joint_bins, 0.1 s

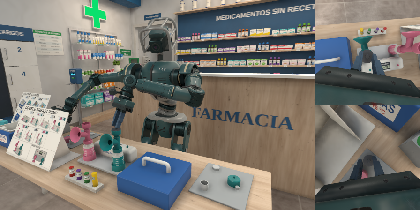R joints 62 80 -87 92 -123 51 66, 462 -547 74, 37 -28 -89, -62 -78 -1, 29. L joints 76 25 -71 96 -121 87 47, 547 49 239, 42 -15 -90, -33 -94 0, 26. Torso joints 441. Base. Camera 1165 629 522, -84 -49 -23, -50 87 -2

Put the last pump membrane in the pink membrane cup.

125 126 127 125 126 125 130 59 129 137 131 137 130 133 133 59 128 128 128 128
